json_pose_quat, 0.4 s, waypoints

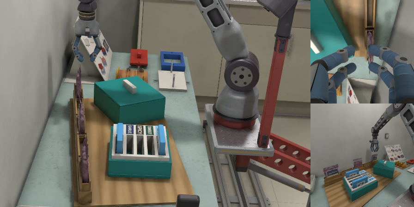R 860 -103 240, -1 0 -100, 99 15 -1, 23, tips 19 -20 146, 18 19 147, -18 20 147, -18 -20 147. Base. Camera 667 1751 946, -4 -90 -43, -100 1 7
{"arm": {"position": [0.860, -0.103, 0.240], "rotation": [0.004, -0.652, -0.758, 0.001], "gripper": 0.023, "thumb": [0.019, -0.020, 0.146], "index": [0.018, 0.019, 0.147], "middle": [-0.018, 0.020, 0.147], "ring": [-0.018, -0.020, 0.147]}, "base": [0.000, 0.000, 0.000]}

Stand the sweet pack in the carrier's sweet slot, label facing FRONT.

{"arm": {"position": [0.884, -0.135, 0.188], "rotation": [0.001, -0.652, -0.758, 0.001], "thumb": [0.019, -0.019, 0.146], "index": [0.018, 0.020, 0.147], "middle": [-0.018, 0.019, 0.146]}}
